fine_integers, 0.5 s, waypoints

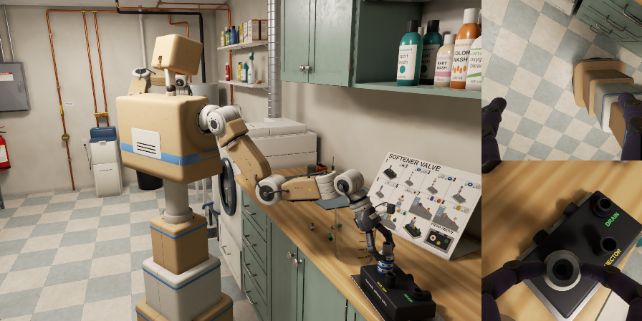R 93 -855 103, 2 -54 -84, -100 -4 0, 37, tips 0 -26 130, 0 27 130. L 365 367 276, 0 0 -100, 0 -100 0, 126, tips 0 75 146, 0 -74 147. Base. Camera -859 -1179 642, 71 66 -26, 68 -74 -2
9314,-85468,10265,19409,-18591,5744,3652,0,-2640,12989,0,2671,13047,36508,36652,27619,-31405,7,24,12610,0,7456,14602,0,-7404,14655,0,0,0

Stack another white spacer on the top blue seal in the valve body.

9292,-85463,9816,19439,-18555,5768,2151,0,-2401,12931,0,2274,12947,36505,36673,27613,-31409,6,25,12610,0,7456,14602,0,-7404,14655,-12,-10,-4
